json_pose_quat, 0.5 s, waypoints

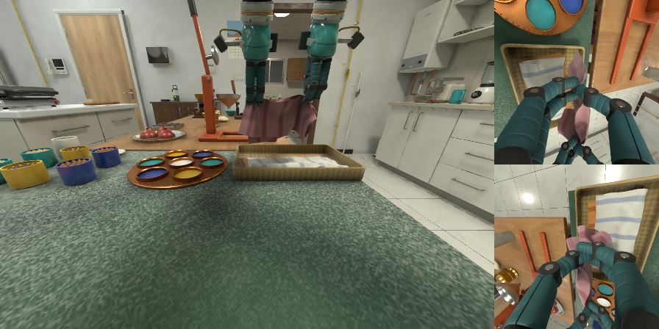R 660 -159 185, 40 -1 -92, -92 -1 -40, 0, tips 0 14 137, 12 8 141, -12 22 145. L 640 -19 175, 40 0 -92, 92 0 40, 0, tips 0 5 141, 12 -5 144, -12 -4 146. Base. Head 0 22. Camera 190 0 180, 93 0 -38, 0 -100 0
{"right": {"position": [0.660, -0.159, 0.185], "rotation": [0.139, -0.694, 0.691, -0.148], "gripper": 0.000, "thumb": [0.000, 0.014, 0.137], "index": [0.012, 0.008, 0.141], "middle": [-0.012, 0.022, 0.145]}, "left": {"position": [0.640, -0.019, 0.175], "rotation": [0.145, 0.694, 0.690, 0.143], "gripper": 0.000, "thumb": [0.000, 0.005, 0.141], "index": [0.012, -0.005, 0.144], "middle": [-0.012, -0.004, 0.146]}, "base": [0.000, 0.000, 0.000], "head": [-0.002, 0.385]}

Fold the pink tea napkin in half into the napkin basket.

{"right": {"position": [0.677, -0.187, 0.176], "rotation": [0.149, -0.692, 0.689, -0.157], "thumb": [0.000, 0.026, 0.126], "index": [0.012, 0.000, 0.137], "middle": [-0.012, 0.001, 0.137]}, "left": {"position": [0.657, -0.048, 0.166], "rotation": [0.158, 0.692, 0.688, 0.151], "thumb": [0.000, -0.018, 0.127], "index": [0.012, 0.012, 0.134], "middle": [-0.012, 0.022, 0.131]}, "head": [0.000, 0.383]}
